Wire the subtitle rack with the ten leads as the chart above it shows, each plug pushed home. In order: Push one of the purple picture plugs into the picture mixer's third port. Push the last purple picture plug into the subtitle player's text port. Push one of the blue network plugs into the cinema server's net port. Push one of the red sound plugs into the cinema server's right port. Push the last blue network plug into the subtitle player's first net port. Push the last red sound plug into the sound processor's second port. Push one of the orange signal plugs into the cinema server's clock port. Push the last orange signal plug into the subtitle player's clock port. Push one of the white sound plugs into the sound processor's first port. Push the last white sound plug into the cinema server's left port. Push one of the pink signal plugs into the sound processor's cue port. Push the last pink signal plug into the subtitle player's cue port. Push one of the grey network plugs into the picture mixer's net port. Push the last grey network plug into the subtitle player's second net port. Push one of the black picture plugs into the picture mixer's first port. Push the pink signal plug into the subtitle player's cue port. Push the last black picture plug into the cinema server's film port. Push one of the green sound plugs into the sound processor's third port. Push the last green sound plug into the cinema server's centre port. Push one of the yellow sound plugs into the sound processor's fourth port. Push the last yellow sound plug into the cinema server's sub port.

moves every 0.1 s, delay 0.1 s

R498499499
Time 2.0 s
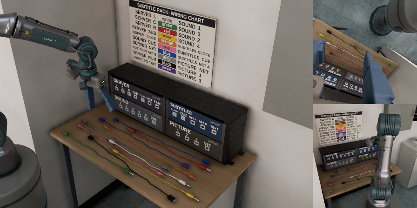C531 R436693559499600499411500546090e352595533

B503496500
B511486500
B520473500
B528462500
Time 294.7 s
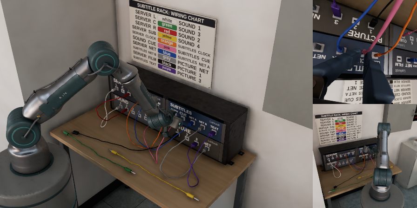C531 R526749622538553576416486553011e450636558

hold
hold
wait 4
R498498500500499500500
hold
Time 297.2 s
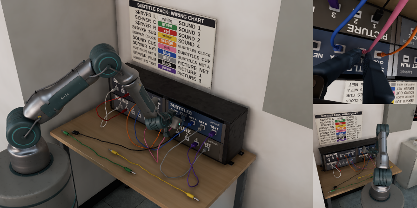C531 R529749627546544577418487556011e452639561

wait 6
R500498502
R502497504
R503497506
R505497508
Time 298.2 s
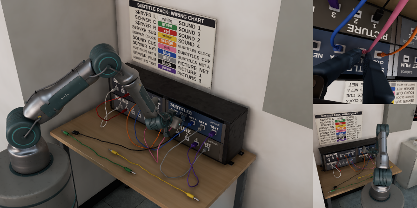C531 R530749627546544577418487556011e452639561

R505498509
hold
R502498506
hold
hold
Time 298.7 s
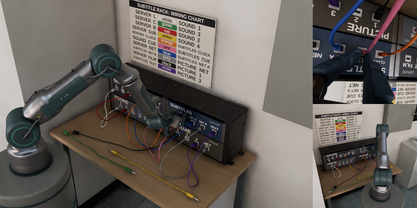C531 R531749628546544577418487556011e452640562

R502497506506499495500
R502496506510500491500
R502496506508500492500
R502497505504500496490
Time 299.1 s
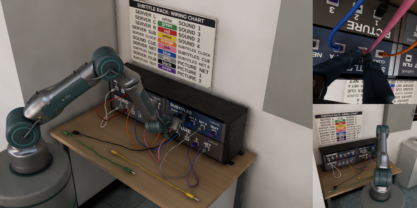C531 R531749628549534580418489556011e454643562

hold
hold
R501498505
hold
hold
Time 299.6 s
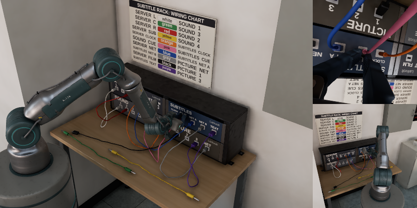C531 R531749628549533580417489555010e454644562

R499498503500499500510
R497498501
R497498500
hold
hold
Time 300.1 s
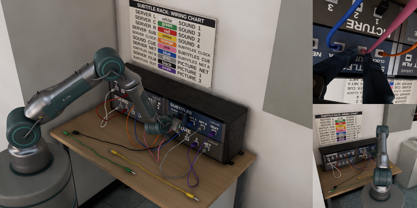C531 R530749629549533581417489555020e454643562

R497497498
R490492490
R480486480
R472479470
